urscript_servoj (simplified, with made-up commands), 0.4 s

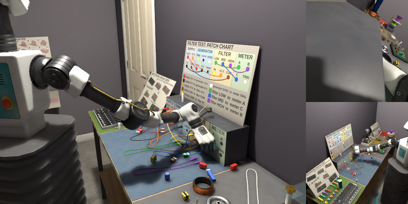R joints 22 45 43 4 -85 124, 282 -738 38, 12 -17 -98, -83 -56 0, 0, tips 14 36 105, 19 57 108, 7 45 62, -10 43 56, -22 43 50. Torso joints 446. Base. Camera -744 -666 637, 93 18 -32, 18 -98 -3
servoj([0.3810, 0.7868, 0.7447, 0.0731, -1.4790, 2.1674])
rq_move(255)
set_thumb([0.014, 0.036, 0.105])
set_index([0.019, 0.057, 0.108])
set_middle([0.007, 0.045, 0.062])
set_ring([-0.010, 0.043, 0.056])
set_little([-0.022, 0.043, 0.050])
set_torso([0.446])
set_base([0.000, 0.000, 0.0000])

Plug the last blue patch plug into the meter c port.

servoj([0.3848, 0.7889, 0.7412, 0.0705, -1.4687, 2.1633])
rq_move(254)
set_thumb([0.018, 0.049, 0.099])
set_index([0.022, 0.044, 0.101])
set_ring([-0.010, 0.044, 0.055])
set_base([0.000, 0.000, -0.0003])
